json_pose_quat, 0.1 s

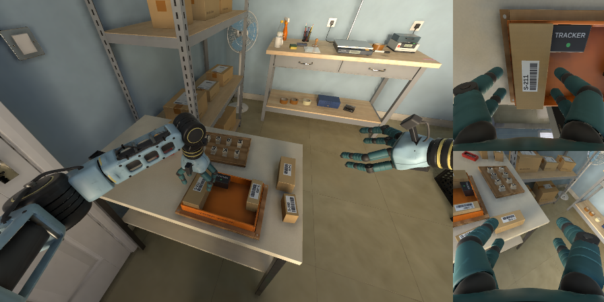R 470 -381 1068, 74 40 -54, 61 -73 30, 85, tips 19 -52 133, 19 49 134, -19 49 134, -19 -49 134. L 512 73 897, 2 0 -100, -35 -94 -1, 73, tips 19 45 131, 19 -45 131, -19 -44 131, -19 45 131. Base. Camera 136 -6 1386, 73 -3 -69, -5 -100 0
{"right": {"position": [0.470, -0.381, 1.068], "rotation": [0.031, -0.799, -0.365, -0.477], "gripper": 0.085, "thumb": [0.019, -0.052, 0.133], "index": [0.019, 0.049, 0.134], "middle": [-0.019, 0.049, 0.134], "ring": [-0.019, -0.049, 0.134]}, "left": {"position": [0.512, 0.073, 0.897], "rotation": [0.003, -0.984, 0.177, -0.008], "gripper": 0.073, "thumb": [0.019, 0.045, 0.131], "index": [0.019, -0.045, 0.131], "middle": [-0.019, -0.044, 0.131], "ring": [-0.019, 0.045, 0.131]}, "base": [0.000, 0.000, 0.000]}

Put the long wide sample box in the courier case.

{"right": {"position": [0.481, -0.371, 1.054], "rotation": [0.024, -0.866, -0.257, -0.429], "gripper": 0.096, "thumb": [0.019, -0.058, 0.131], "index": [0.019, 0.057, 0.131], "middle": [-0.019, 0.057, 0.131], "ring": [-0.019, -0.057, 0.131]}, "left": {"position": [0.522, 0.108, 0.935], "rotation": [0.007, -0.984, 0.157, -0.089], "gripper": 0.074, "middle": [-0.019, -0.045, 0.131]}}
